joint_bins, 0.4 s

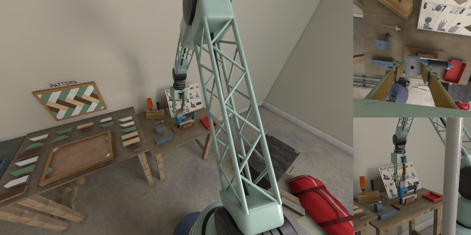R joints 6 44 98 0 38 -14, 831 -81 216, 0 0 -100, 15 -99 0, 57. Torso joints 150. Base. Head -18 41. Camera 60 184 867, 72 -23 -66, -30 -95 0

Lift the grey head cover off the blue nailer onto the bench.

128 128 128 128 128 128 67 128 128 128 128 128 128
